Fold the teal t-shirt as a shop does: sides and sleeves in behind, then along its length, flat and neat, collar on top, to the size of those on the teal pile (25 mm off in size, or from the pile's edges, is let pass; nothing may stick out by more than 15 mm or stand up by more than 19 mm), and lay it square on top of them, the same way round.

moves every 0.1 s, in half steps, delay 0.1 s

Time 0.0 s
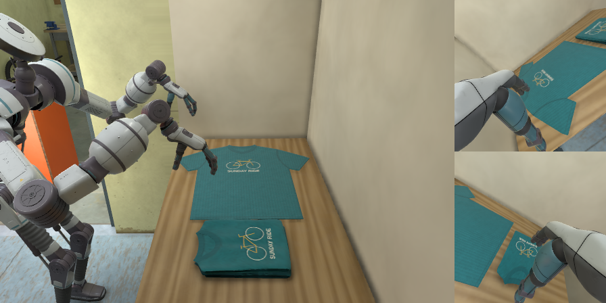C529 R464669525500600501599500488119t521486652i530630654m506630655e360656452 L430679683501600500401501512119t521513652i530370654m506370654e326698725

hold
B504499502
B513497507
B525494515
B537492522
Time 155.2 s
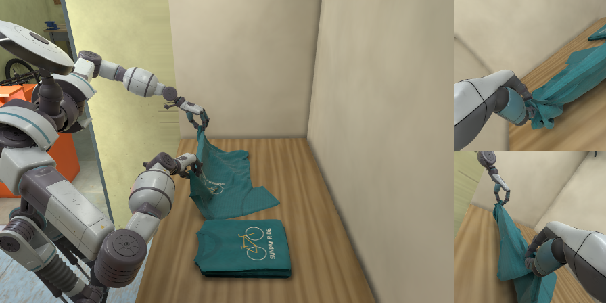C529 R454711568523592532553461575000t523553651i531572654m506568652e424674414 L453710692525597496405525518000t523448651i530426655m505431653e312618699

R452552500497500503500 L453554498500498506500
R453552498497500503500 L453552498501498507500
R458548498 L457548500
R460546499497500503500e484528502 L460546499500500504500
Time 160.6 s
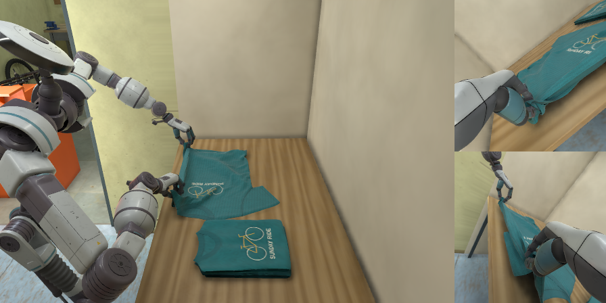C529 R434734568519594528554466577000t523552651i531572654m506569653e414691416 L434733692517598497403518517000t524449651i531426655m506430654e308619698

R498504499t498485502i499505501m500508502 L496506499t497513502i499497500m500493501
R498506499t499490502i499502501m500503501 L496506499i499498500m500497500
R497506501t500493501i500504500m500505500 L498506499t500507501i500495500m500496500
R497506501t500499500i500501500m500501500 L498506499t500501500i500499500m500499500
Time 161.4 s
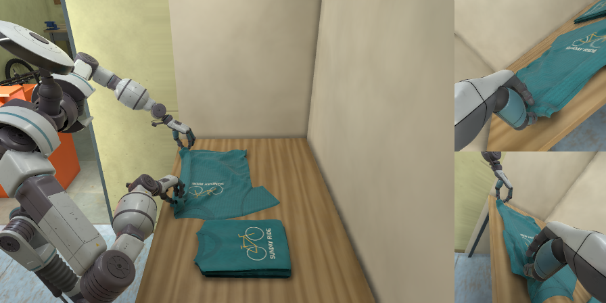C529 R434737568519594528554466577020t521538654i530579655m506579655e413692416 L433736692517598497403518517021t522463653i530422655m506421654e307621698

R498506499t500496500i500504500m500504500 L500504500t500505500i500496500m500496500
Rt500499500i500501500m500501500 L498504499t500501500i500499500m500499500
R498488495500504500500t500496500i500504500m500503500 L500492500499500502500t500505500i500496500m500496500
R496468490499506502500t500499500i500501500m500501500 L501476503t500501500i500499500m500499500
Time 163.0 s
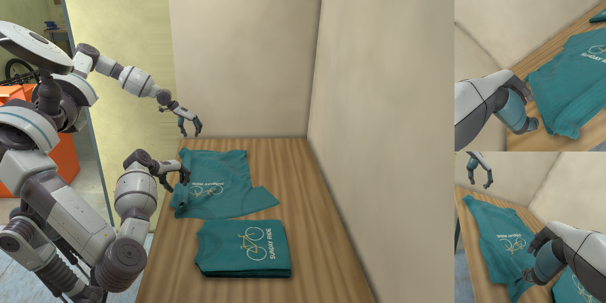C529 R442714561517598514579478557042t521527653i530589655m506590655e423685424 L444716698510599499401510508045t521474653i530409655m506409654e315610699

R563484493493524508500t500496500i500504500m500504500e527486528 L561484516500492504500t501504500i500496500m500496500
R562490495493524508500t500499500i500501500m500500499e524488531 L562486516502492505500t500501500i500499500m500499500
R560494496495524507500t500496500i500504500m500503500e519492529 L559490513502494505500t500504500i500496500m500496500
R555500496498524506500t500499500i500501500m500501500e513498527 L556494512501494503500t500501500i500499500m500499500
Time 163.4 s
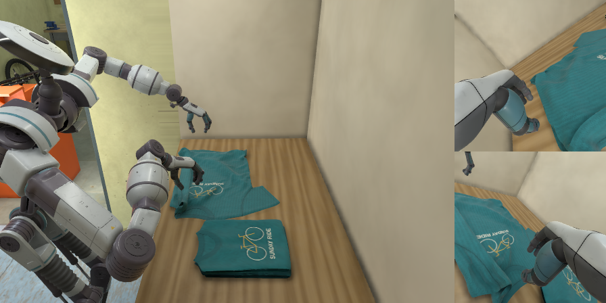C529 R455711559513599507589486543047t521524653i530592655m506592654e428683430 L457712701506600499400506502051t521477653i530406655m506406655e325615701

R553504497498524506500t500496500i500504500m500504500e513502527 L553498508501494503500t500504500i500496500m500496500
R553506497498524506500t500499500i500501500m500501500e512502529 L549502507501494503500t500501500i500499500m500499500
R552510499498522506500t500496500i500504500m500504500e510502528 L549506507501496503500t500505500i500496500m500496500
R552512499498522506500t500499500i500501500m500501500e508502527 L549506507501496503500t500501500i500499500m500499500
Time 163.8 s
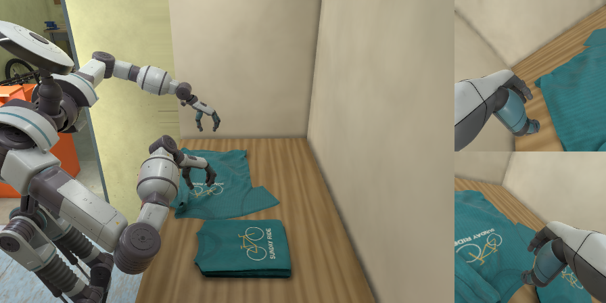C529 R467712559508600503596491526053t521522653i530595655m506595654e430683436 L468712703503600500400503497056t521480653i530403655m506403655e334622701

R549514500498520506500t500495500i500504500m500504500e508504527 L546510503501496503500t500505500i500496500m500496500
R547516502500520504500t500499500i500501500m500501500e508504527 L544510503502496501500t500501500i500499500m500499500
R545516501499520504500t501496500i500504500m500504500 L542510504500496500500t500504500i500496500m500496500
R544516503499518504500t501499500i500501500m500501500 L540510503500496500500t500501500i500499500m500499500
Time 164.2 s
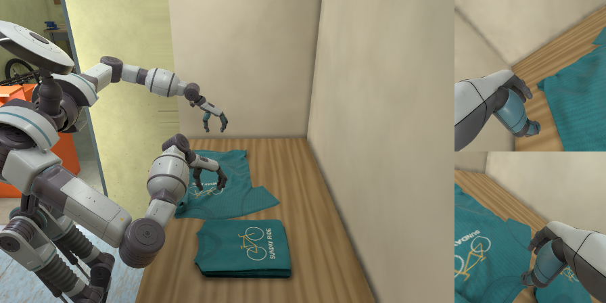C529 R477715559504600502599496511059t521518653i530598655m506598654e432684442 L478714704502600500400502495063t521483653i530400655m506400655e343627701

R540518503499516502500t500496500i500504500m500504500 L536512502502496501500t500504500i500496500m500496500
R535520503499514502500t500499500i500501500m500501500 L532514502t500501500i500499500m500499500
R532518502499512502500t500495500i500504500m500504500 L528512500501498503500t500505500i500496500m500496500
R527516502499510502500t500494500i500505500m500505500 L524510499i500496500m500497500
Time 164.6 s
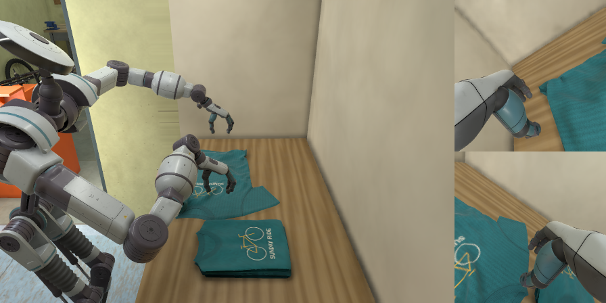C529 R486719559501600500600499499065t521516653i530601655m506601654e433685448 L486717705501600500400501492068t521486653i530398655m506397655e351632700

R517510500499506502500 L515506500500498500500i500497500m500497500
R504502500
hold
hold
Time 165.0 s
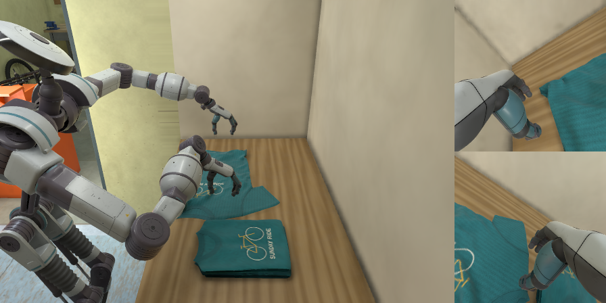C529 R489721560500600500600500495075t521510653i530606655m506606654e433686449 L488718705500600500400500491075t521489653i530394655m506394655e352633700

R503506499 L514500502501500498500
R505512498500502500500e499498497 L532502502501500496500
R506516496e499500497 L541504499500498494500
R508514497500502500500e498502499 L543504500501498492500
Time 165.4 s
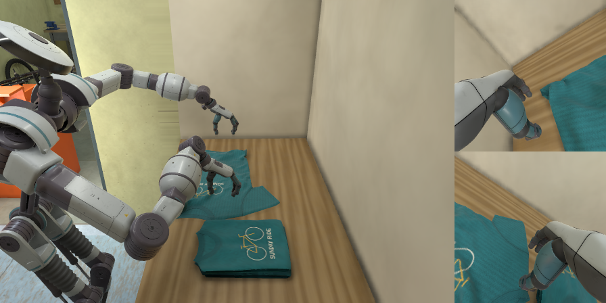C529 R489722559500600500600500494075t521510653i530606655m506606654e433685449 L493718705502600500400502491075t521490653i530394655m506394655e356635699

R505520498500504500500e496508500 L543506500501498492500
R505518498 L548502498502498490500
R506522496500502500500 L550508499502498490500
R506522496500504500500 L551510497503498488500
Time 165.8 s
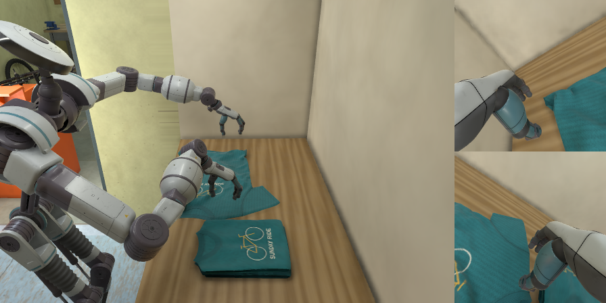C529 R490726559500600500600500492075t521510653i530606655m506606654e432687449 L503719705508600501401508489075t521490653i530394655m506394655e363639697

R505524498 L551512497503498488500e532514489
R504526500500504500500m500501500 L549512496503498488500
R503526497 L547512495503498488500
R503524497501504498500 L543516496501498487500
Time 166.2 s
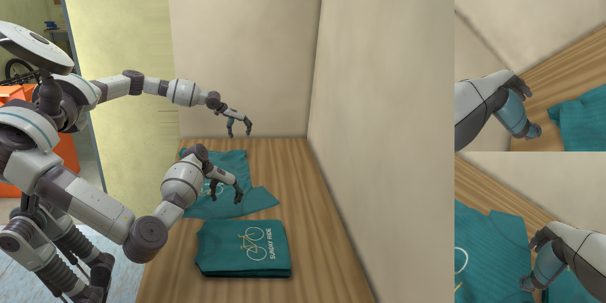C529 R491732558500600500599500489075t521510653i530606655m506606654e431690450 L514722704516599502402517488075t521490653i530394655m506394655e371643694

R503526499e494506500 L539520494501498487500
R500526500e496504500 L536522495503498488500
R500524500 L535524493503498488500
R500526500 L530532490502498490500
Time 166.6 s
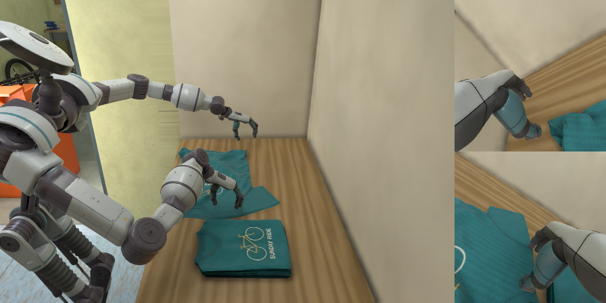C529 R492737558500600500599500488076t521510653i530606655m506606654e429691450 L523726703525597503404525487075t521490653i530394655m506394655e376648691

R502522501 L523538490501500492500
R500520500500502500500 L517542490502500494500
R500520500 L509540493501500496500
R500518500 L502536494
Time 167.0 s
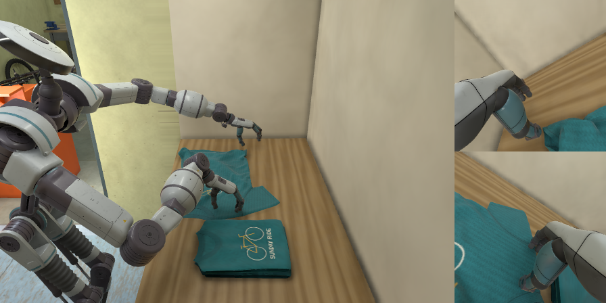C529 R492742558500600500599500487076t521510653i530606655m506606654e428694450 L528734700530595504405530487075t521490653i530394655m506394655e380654688

R500514500 L501530498
R500512500 L499526497
L498516499
R500502500
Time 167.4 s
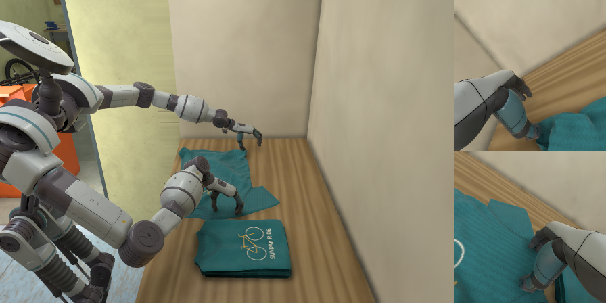C529 R492745558500600500599500487076t521510653i530606655m506606654e427695451 L528740700530595504406530487075t521490653i530394655m506394655e381656687

hold
Lt501501500
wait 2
R500502500 L502504501
R500504500 L502506501
L506506507501500498500
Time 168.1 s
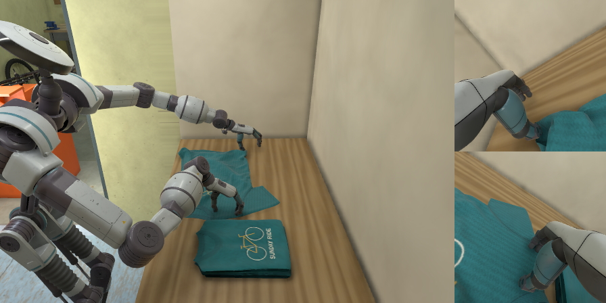C529 R492745558500600500599500487076t521510653i530606655m506606654e427695451 L528740700530595504406530487075t521490653i530394655m506394655e381656687

L514506514
L520506521500498496500t500501500
L523506522t499501500
L525506523501498496500
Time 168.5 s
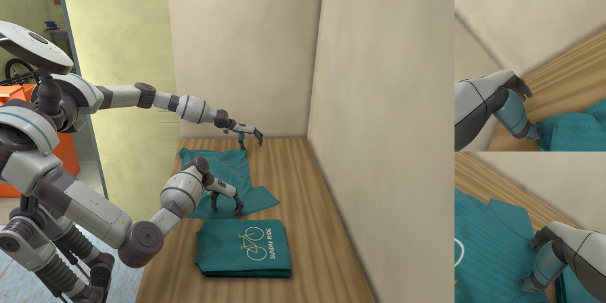C529 R492745558500600500599500487076t521510653i530606655m506607654e427695451 L531740703531595504406532486076t523491653i530394655m506394655e385657685

L530506523502498494500e531504482
Rt500499500 L533506520t498499501
L536506517502498494500
L538506513
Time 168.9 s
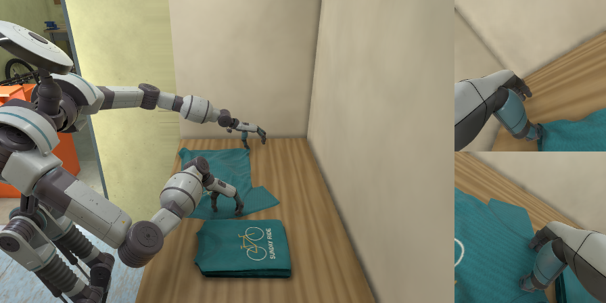C529 R492745558500600500599500487076t521510653i530606655m506607654e427695451 L537740707533594505407533485077t522492653i530394655m506394655e392658681

L539508511t499498500
Rm500499501 L539508509502498494500t499497500
L538508507
L537508504t500497500
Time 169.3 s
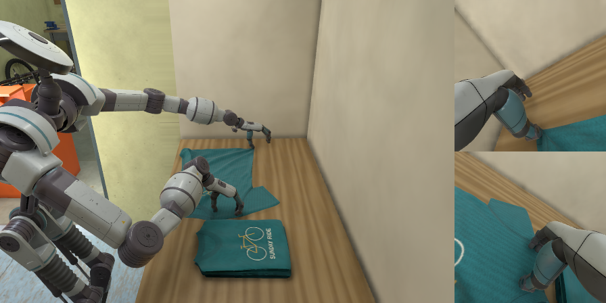C529 R492745558500600500599500487076t521510653i530606655m506606655e427695451 L545740709534594506408535484077t521491654i530394655m506394655e400663674

L535508503501500496500t500497499
L530506501502498494500
L524506499
Rm500500499 L516506498t501498500
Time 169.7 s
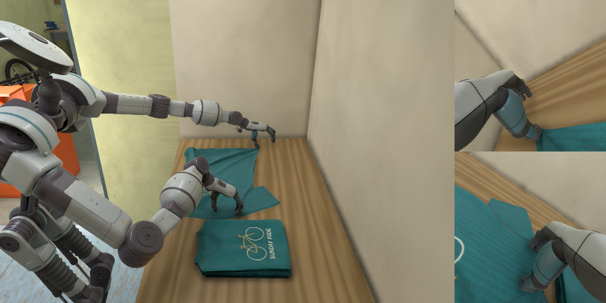C529 R492745558501600500599499487076t521509653i530606655m506606655e427695451 L551740709536593506408536484075t521489653i530394655m506394655e407666667

Rt500500499 Lt501499500
hold
hold
L503504499t501499501
